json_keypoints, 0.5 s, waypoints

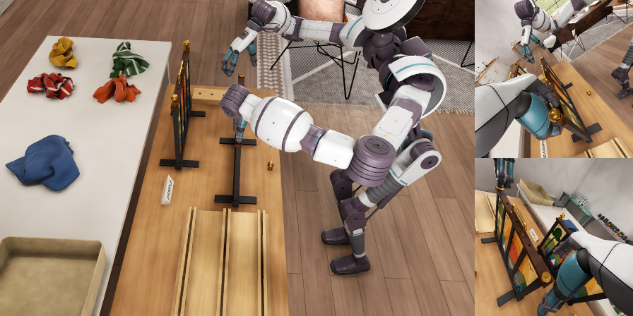R 629 -223 401, 0 0 -100, 89 45 0, 118, tips 22 -13 152, 33 125 155, 9 126 154. L 689 216 399, 0 0 -100, 11 99 0, 37, tips 22 -29 153, 33 -86 155, 9 -86 154. Base. Camera 884 1494 1453, -11 -73 -67, -99 11 4
{"right": {"points": [629.6, -222.8, 520.9, 567.8, -253.9, 401.0, 690.9, -191.4, 400.9], "thumb": [21.5, -12.7, 152.2], "index": [32.9, 125.4, 155.0], "middle": [9.0, 126.1, 154.3]}, "left": {"points": [689.0, 216.5, 519.3, 692.1, 244.1, 399.1, 685.9, 187.7, 399.4], "thumb": [21.6, -29.2, 153.4], "index": [33.4, -86.2, 154.5], "middle": [8.8, -86.4, 154.4]}, "base": [0.0, 0.0, 0.000]}

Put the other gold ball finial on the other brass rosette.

{"right": {"points": [615.2, -212.1, 522.4, 561.0, -242.4, 402.5, 668.9, -181.4, 402.4], "thumb": [21.5, -0.8, 152.9], "index": [34.0, 120.3, 154.5], "middle": [9.1, 121.3, 154.3]}, "left": {"points": [689.2, 216.4, 519.1, 692.3, 244.2, 399.0, 686.1, 187.5, 399.2], "thumb": [21.4, -29.3, 153.4], "middle": [8.8, -86.9, 154.4]}, "base": [0.0, -0.1, 0.000]}
